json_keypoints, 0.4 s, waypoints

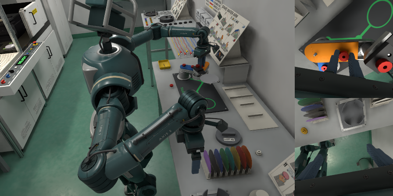R 284 -445 263, 0 0 -100, -1 -100 0, 110. L 536 287 161, 0 -1 -100, -77 -64 1, 23. Base. Camera 157 -886 837, 2 80 -60, 99 -8 -9
{"right": {"points": [283.6, -445.0, 382.8, 284.7, -379.9, 262.9, 283.7, -509.9, 262.7]}, "left": {"points": [536.0, 287.9, 281.2, 519.2, 272.7, 161.4, 552.6, 300.5, 161.0]}, "base": [0.0, 0.0, 0.000]}

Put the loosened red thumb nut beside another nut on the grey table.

{"right": {"points": [283.4, -444.8, 383.0, 284.5, -379.7, 263.1, 283.6, -509.6, 262.9]}, "left": {"points": [532.4, 289.0, 299.2, 520.5, 278.8, 179.3, 544.4, 296.5, 179.1]}, "base": [-0.2, -0.1, 0.000]}
